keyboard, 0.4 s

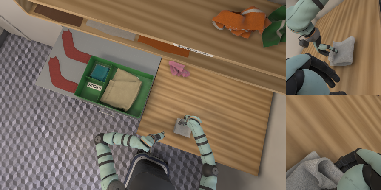R 311 1263 53, -14 89 -44, 26 46 85, 25, tips 13 20 105, 18 57 105, 3 58 105. L 104 1150 -44, 0 100 0, -90 0 -44, 18, tips 13 -24 104, 17 -55 105, 3 -55 105. Base. Camera 2073, 0 98 21, 100 0 0

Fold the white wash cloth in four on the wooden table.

R> d4 r2 w10 i2 l1 L> x1
